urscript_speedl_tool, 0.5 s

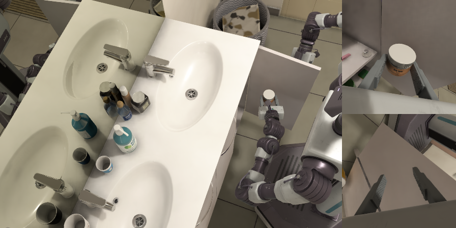R 443 1677 952, -28 69 -66, 59 -42 -69, 68. L 287 1637 823, 4 38 92, 100 -1 -4, 57. Camera 2223, -11 90 42, 99 12 0

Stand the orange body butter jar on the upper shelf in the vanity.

speedl(in_tool([0.029, -0.021, 0.034, 0.00, 0.00, 0.00]), a=5) # right
rq_move(89) # right
speedl(in_tool([-0.047, 0.000, 0.019, 0.00, 0.00, 0.00]), a=5) # left
rq_move(151) # left
